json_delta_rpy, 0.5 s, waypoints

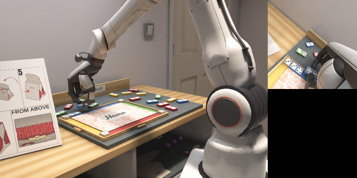R 651 -203 53, -6 3 -100, 96 -27 -7, 9, tips 25 44 155, 25 85 157, 9 63 90, -14 59 80, -31 59 73. Base. Camera 50 648 372, 39 -89 -24, -92 -40 -2

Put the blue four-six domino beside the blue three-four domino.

{"arm": {"position": {"x": -11.9, "y": 4.2, "z": -8.3}, "rotation": {"roll": -0.2, "pitch": 1.7, "yaw": -5.0}, "grip": 0.00, "thumb": {"thumb_x": 0.5, "thumb_y": 6.7, "thumb_z": -2.5}, "index": {"index_x": 1.2, "index_y": -6.8, "index_z": -3.0}, "ring": {"ring_x": 0.0, "ring_y": 2.0, "ring_z": -1.0}, "little": {"little_x": 0.2, "little_y": 0.6, "little_z": -0.5}}, "base": {"forward": 0.1, "left": -0.2, "turn_left": 0.0}}
